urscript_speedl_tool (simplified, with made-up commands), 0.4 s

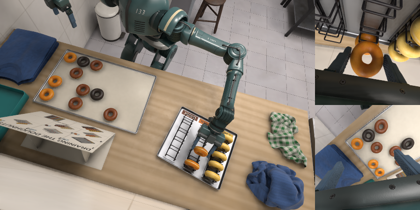R -370 631 708, 0 100 0, 78 0 -62, 110. L 284 844 155, -32 73 -60, 88 1 -47, 68. Base. Camera 1738, 8 91 41, 100 -9 0

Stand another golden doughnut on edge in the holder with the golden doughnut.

right: speedl(in_tool([0.000, 0.000, 0.000, 0.00, 0.00, 0.00]), a=5)
right: rq_move(0)
left: speedl(in_tool([0.010, -0.001, 0.026, 0.00, 0.00, 0.00]), a=5)
left: rq_move(98)
set_base([0.000, 0.000, 0.000])
